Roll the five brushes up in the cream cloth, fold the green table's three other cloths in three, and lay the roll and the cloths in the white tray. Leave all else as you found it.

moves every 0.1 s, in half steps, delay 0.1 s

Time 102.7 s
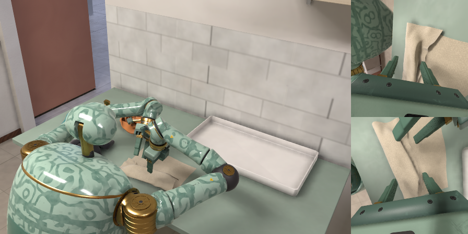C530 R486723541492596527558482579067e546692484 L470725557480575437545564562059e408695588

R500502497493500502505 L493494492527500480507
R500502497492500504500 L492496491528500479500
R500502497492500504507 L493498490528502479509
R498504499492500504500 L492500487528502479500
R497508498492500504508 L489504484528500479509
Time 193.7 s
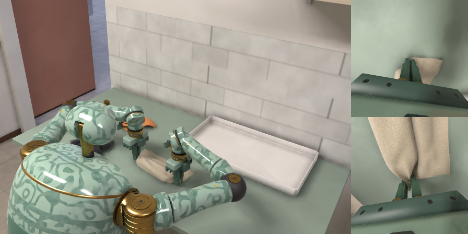C530 R509740534500600500567500574010e550695474 L465740573500600500567500574004e394690592

R502484501500500500497 L500484503
R500484500 L500484503
R500486500 L502486501500498500500
R502486501 L502486501
R502486501 L502486501
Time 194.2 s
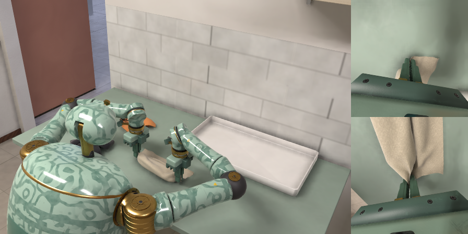C530 R510737535500600500567500574005e550693474 L465737574500600500567500575004e395688592

L500490500
R498496499
hold
hold
hold
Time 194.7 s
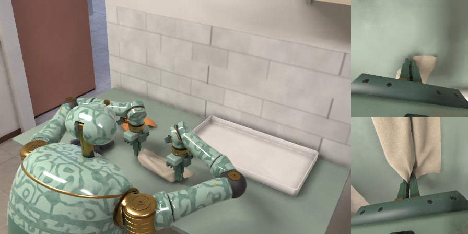C530 R510735535500600500567500574005e550692475 L465735574500600500567500575004e395686592

hold
hold
R502490501501498498500 L502490501
R505478504502498497500 L503478502501500498500
R508468503504498495500 L506468502505498496500
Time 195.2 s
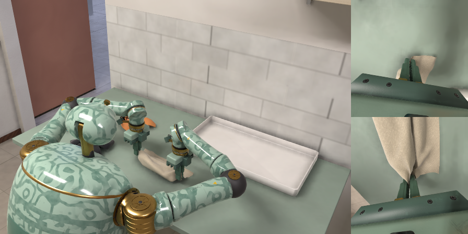C530 R510734535501600501567499575005e550691475 L466734575500600500567500575004e395686592

R509464504504498495500 L508462503506498495500
R514462505505496496500 L509460502504498495500
R514460505506496495500 L510460500504498495500
R516462502506498495500 L512462497506496495500
R518462499506498495500 L514462495506496495500
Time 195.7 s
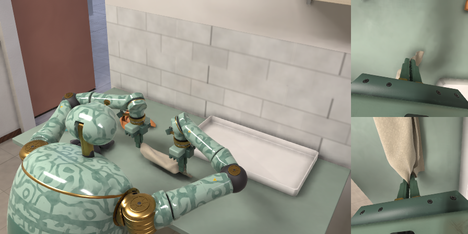C530 R514724537505600505564493576005e550685474 L468724575504600505565494576004e396681590

R522464497506496495500 L516464492506496495500
R522464497505496494500 L518464489506496495500
R525468494505496494500 L521468486506496495500
R529472492506496495500 L522472484506496495500
R531474488506494495500 L526474482506496495500
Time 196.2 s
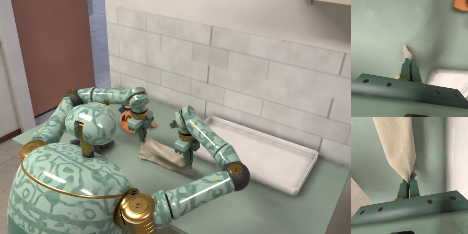C530 R520715536509599511561486578005e550679469 L473715573508599511561486578004e400675588

R532478487506494495500 L527478480506496495500
R532482484505496496500 L528482476505496496500
R532486484505496496500 L528486476505494496500
R525490486 L522490481
R517494490502498497500 L514492485502498497500
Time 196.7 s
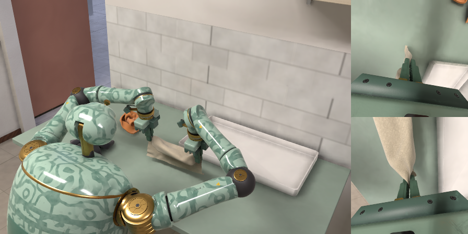C530 R529710532512598516557480580005e552677461 L481711567511598516557480580004e407671584

R508496496501498498500 L506496492
hold
R500498497
hold
R498498499
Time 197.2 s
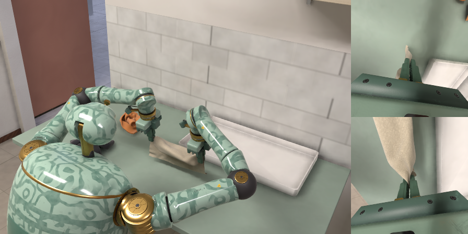C530 R531710531513598517556479580005e553677458 L482710566512598517557479580004e409670583

hold
hold
hold
hold
hold
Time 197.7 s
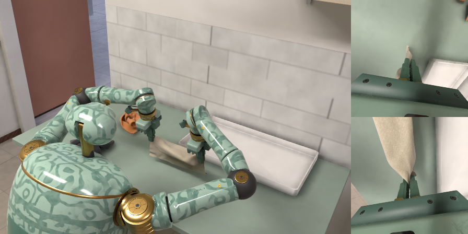C530 R531710531513598517556479580005e553677458 L482710566512598517557479580004e409670583

hold
hold
hold
hold
hold
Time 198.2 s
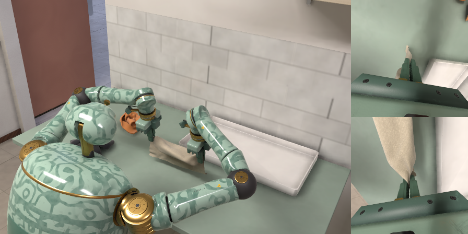C530 R531710531513598517556479580005e553677458 L482710566512598517557479580004e409670583

hold
hold
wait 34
R498504493 L498502493
R495510486 L496508489
R495516484 L495516484
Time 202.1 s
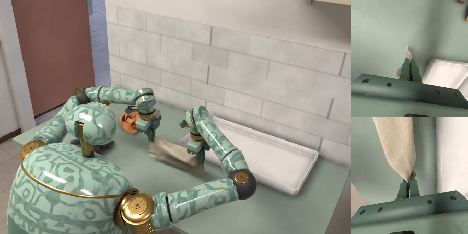C530 R531710531513598517556479580005e553677458 L482710565512598517557479580004e409671583

R493520482502500501500 L493522482
R494526485 L494526485
R496528489499500502500 L496526489
R498530493 L496530495
R500530497500500500500 L498530499
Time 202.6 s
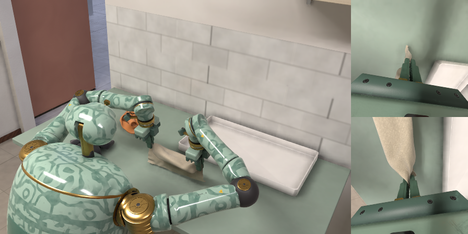C530 R529717527512598517556479580005e554682455 L481717562512598517556479580004e410674585

R504524505504500498500 L504524505501500498500
R509516514505500496500 L509518514505500496500
R514512521506500495500 L514514521506500495500
R516510525506500495500 L516510525509500494500
R518510526509500494500 L516510525509500494500
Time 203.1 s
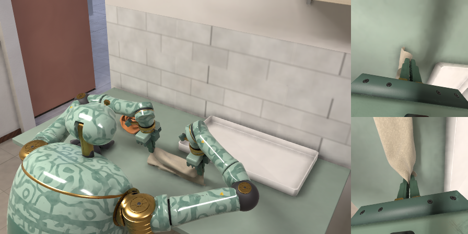C530 R531723530514597520556476579005e555686455 L483723564514597519556476579004e410679586

R518512523510500493500 L516510525510500493500
R518514523510500493500 L516514525510500493500
R516512522510500493500 L515514524510500493500
R511510518509500494500 L512510517508500493500
R507506510506500495500 L507506510506500495500
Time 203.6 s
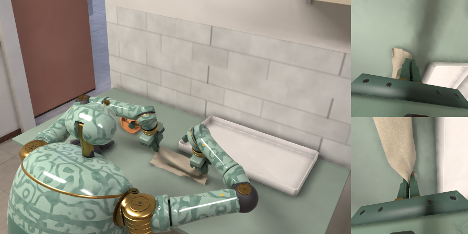C530 R536727537519594528554466577005e555689456 L488727571519594528554466577004e411681586

R504502505 L504502505
hold
hold
L498498499
hold
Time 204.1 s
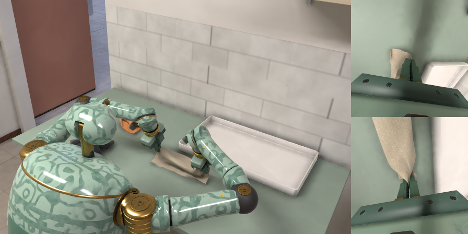C530 R538728539521593530554463576005e555690456 L489728573521593530554463576004e411682586

R498498499501500498500
R500500500504500498500 L500500503501500498500
R504504505505500496500 L502504507505500496500
R509508512509500494500 L507508510509500494500
R511512516512500491500 L509512514510500493500
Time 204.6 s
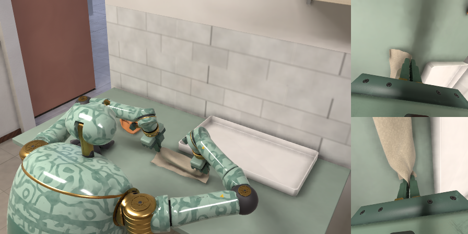C530 R538729539523592532553461575005e555691456 L489729574523592532553461575004e410682586

R512514517513500490500 L510514517512500491500
R512514517514500491500 L511516518513500490500
R512516517513500492500 L511516518514500491500
R512516517513500492500 L511516516514500491500
R511516516513500490500 L511516516512500491500
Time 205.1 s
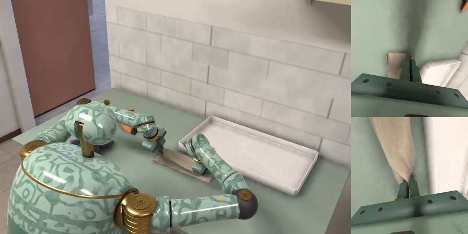C530 R542733544529586542550449570005e556695455 L493733579529586542550449570004e410685587

R509516514513500490500 L511516516512500491500
R508514513510500493500 L508514513510500493500
R506510509508500496500 L507512508509500494500
R504506505 L504506505
hold
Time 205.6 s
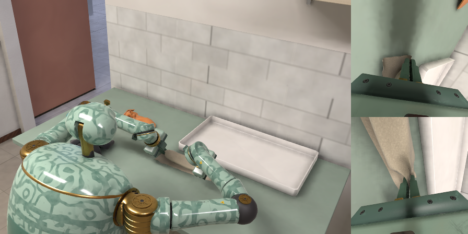C530 R544737548535579550546439564005e556699454 L495738583535579550546439565004e411689587

R498500499501500498500
hold
hold
L498498499501500498500
R498498499502500497500 L496498495505500496500
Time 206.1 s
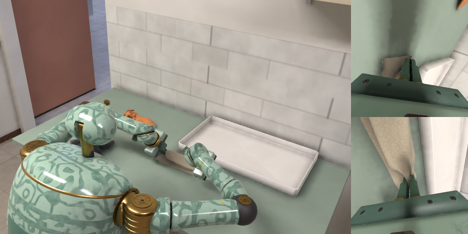C530 R544738548536578551545438564005e556700454 L496738583535579550545439565004e411689587

R498496496506500495500 L494498491506500495500
R496498495508500493500 L494498491508500493500
R496498495508498493500e501498488 L494498491509500494500
R498498496509500494500 L494498491509500494500
R498496496509500494500 L494498491509500494500
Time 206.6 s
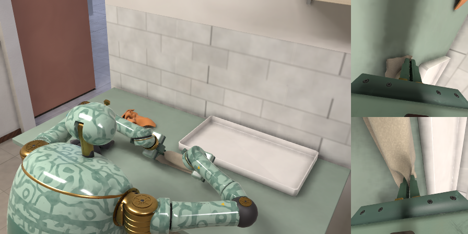C530 R544738548539574555542433561005e556700452 L495738581539574555542433561004e410689587

R498498496
L497498498501500498500
L498498499
hold
R498498499500500500510 L500498500500500500510
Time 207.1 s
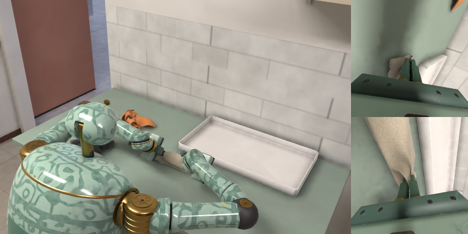C530 R544738547540571558541429558005e556701451 L494738580541571558540429558004e410689587

R498498499500500500503 L500496500500500500504e501490498
R500496500501500498497
L500494500
R498496499500500500507 L501496498502500501510
L498496499
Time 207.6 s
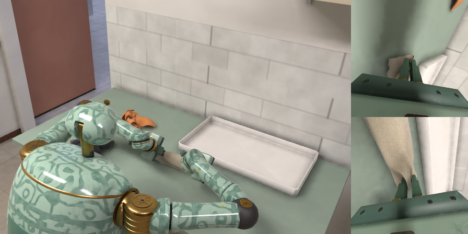C530 R544737547541570558540429558012e556701451 L494737580541571558541429558006e410687587

hold
L498498499
hold
hold
R501498498
R502496494 L494496501
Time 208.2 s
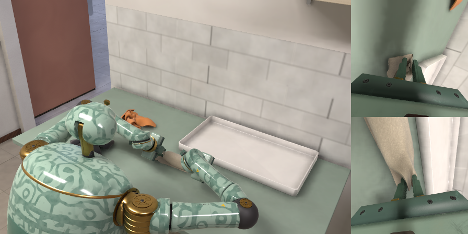C530 R544737547541571558541429558016e556700451 L494737580540571558541429558016e411687587

R504494488500500500503 L487492500501500498503
R508486479 L474486501
R513478470500500500506 L465478504500500500504
R511470468496500502500 L467470500496500502500
R506464472492500504505 L472466497491500506506
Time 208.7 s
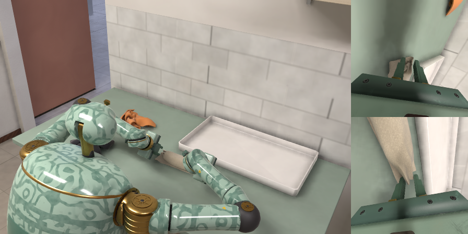C530 R546734543541571558541429558023e556699446 L489734581541570558540429557023e406685588

R502462477487500508500 L476462495487500510500
R500460477483502512500 L478458493483500512500
R496458475482502514500 L478458489480500513500
R492460474480500513500 L476460485480500513500
R490460470479500514500 L476462479479500514500
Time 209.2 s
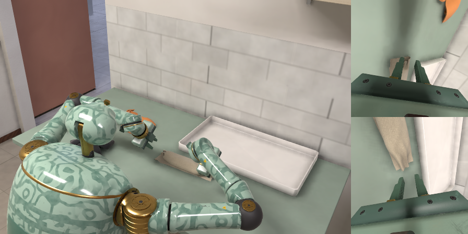C530 R547724536535580548546440566028e556693443 L483724579534580548547441566029e400679589

R487464468478500516500 L474464478478500516500
R485466466475500516500 L472466474477500518500
R485468466475500516500 L472468474478498516500
R488480479484500511500 L483480482484498511500
R496492492 L493492492
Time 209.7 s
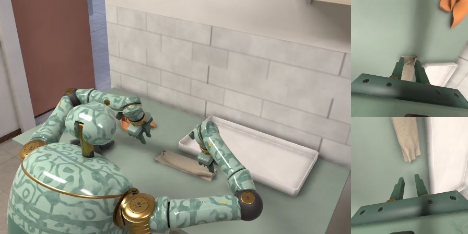C530 R543714527522593530553463576028e555685445 L475715573521593531554462576029e398673588

hold
hold
B500501500
B500508500
B500520500
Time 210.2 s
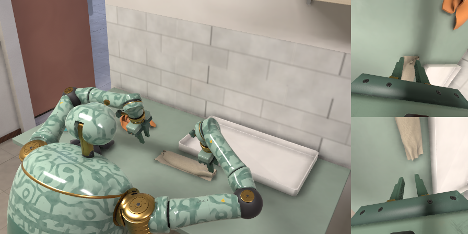C530 R543714526520594528554466577028e555684445 L474714572519594528554466577029e398672588

B500534501
B500546501
B500554501
B500559501
B500558501
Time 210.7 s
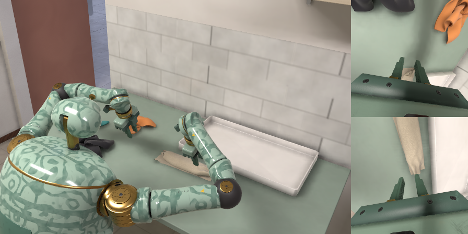C530 R526714538520594528554466577028e539684458 L458714584519594529554466577029e382672599

B500554501
B501547501
B501536501
B500523500
L502498497
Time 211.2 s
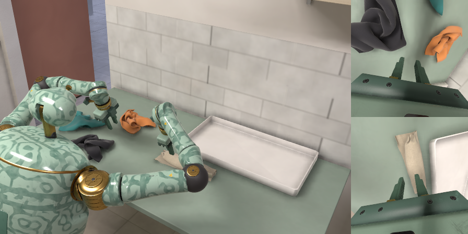C530 R504714555520594528553466577028e517684474 L436714601520594528553466577029e360672615

hold
hold
hold
hold
hold
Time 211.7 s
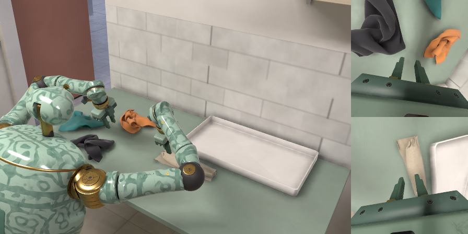C530 R502714556520594528553466577028e516684475 L434714602519594528554466577029e358672616

R477500500499498502500 L492496504499500502500
R452500504495496504503 L481492508496500502503
R427500508491494506500 L472490514493500502500
R413500510490492507500 L467490518492502504500
R406502512488490509500 L463490520492502507500
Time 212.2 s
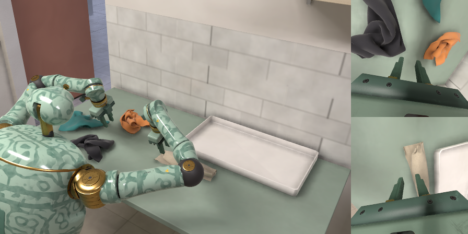C530 R493714557517595525552470580031e515683480 L431712603518595526554468578032e354672617

R405504514490490507500 L460488520491500508500
R406506515490490507500 L458490519490500507500
R406506515490490507500 L458492519491500506500
R407506518490488507500 L457496520491500506500
R407508521490488507500 L456498519490500507500
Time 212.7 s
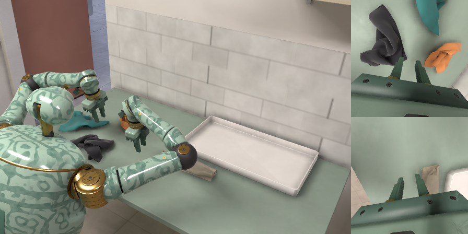C530 R468715561509598516546481587031e510680500 L420710609513598517556478580032e345672618

R409514522488488506500 L454498518491500508500
R412520521489486504500 L454498518491500508500
R413526523492484504500 L452498517490500507500
R415532524494484505500 L452498517490500507500
R419536525492486504500 L452498517490500507500
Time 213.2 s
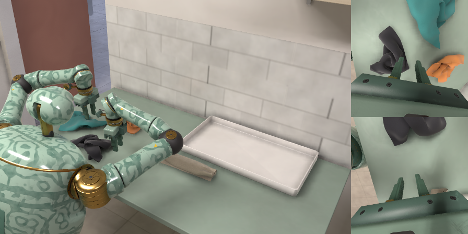C530 R443720567503600507535493593031e499681521 L408710614506599508558490581032e334673618

R423540523492486504500 L454498515490500507500
R438532519495488504500 L462500511492500507500
R460522513498490503500 L474498508496500505500
R482510507 L488498503
hold
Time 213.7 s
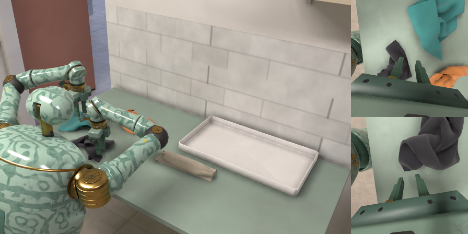C530 R425729572500600500524500597031e486687535 L397710618500600500558500581032e326673617

R498500499500500500500 L498498499500500500500
hold
R498500499
R493510502 L501500498
R488520506500500500497
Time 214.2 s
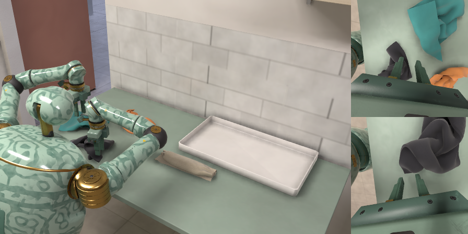C530 R424730572500600500523500597031e486687535 L397710619500600500558500581032e326673617

R488526506
R490526503
R494528501
R498528499
R500516497
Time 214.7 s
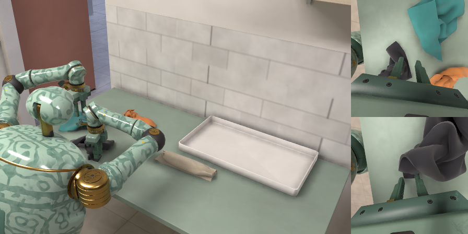C530 R421737574500600500523500597028e484692537 L397710619500600500558500582032e326673617

hold
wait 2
R500504500
hold
R500506497
R500508497
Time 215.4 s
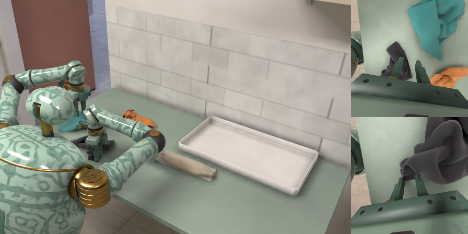C530 R421739574500600500523500597028e484693537 L397710619500600500558500581032e326673617

R501510498
R500498500
hold
hold
hold
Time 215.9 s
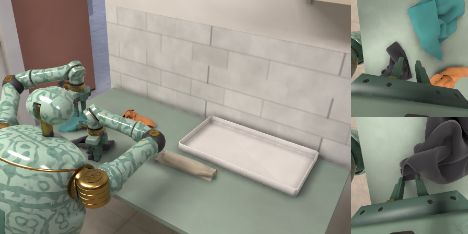C530 R421739574500600500523500597028e484693537 L397710619500600500558500582032e326673617

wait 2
R500504500507500498500
R500504500515500496500
R500504500516500495500
R502506501515500496500
R502504501510500497500
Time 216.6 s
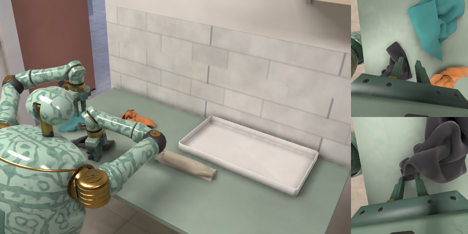C530 R421739574502600509523491597028e485693536 L397710618500600500558500581032e326673617

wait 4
R500504500
hold
R500502500
hold
R500504500500500500495
hold
